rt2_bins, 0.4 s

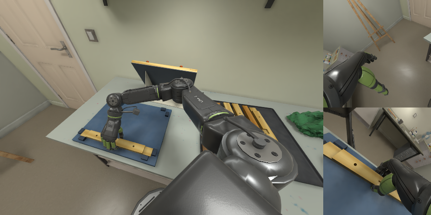R 427 -42 33, 2 1 -100, -60 80 -1, 35, tips 15 22 124, 21 72 125, 4 72 125, -12 72 122, -27 70 109. L 299 449 421, 0 0 -100, -82 -57 0, 96, tips 15 12 123, 21 -106 124, 4 -106 125, -13 -107 122, -28 -104 102. Base. Head -38 45. Camera 85 -50 549, 55 -44 -71, -62 -78 0

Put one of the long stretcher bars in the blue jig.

0 128 128 129 128 128 128 130 128 111 131 128 138 129 128 136 129 128 135 129 128 136 128 128 128 128 128 128 128 0 128 128 128 128 128 128 128 128 128 128 128 128 128 128 128 128 128 128 128 128
